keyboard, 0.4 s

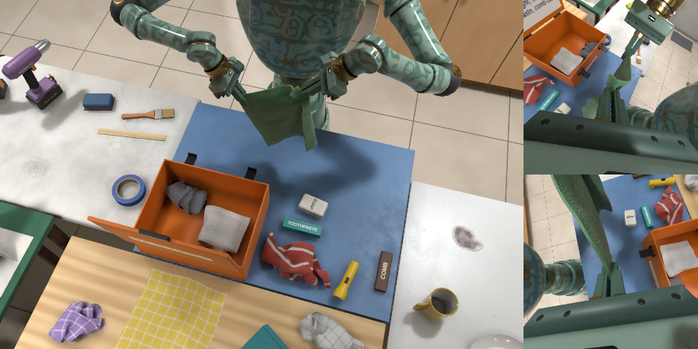R -68 1067 820, 51 83 -20, -32 -3 -95, 3. L 94 984 782, -71 71 2, -4 -6 100, 4. Base. Camera 1368, -2 88 48, 100 2 0

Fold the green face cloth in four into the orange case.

R> a15 r24 w5 i5 q2 j12 x3 L> a3 f16 s1 k1 e9 j6 x2
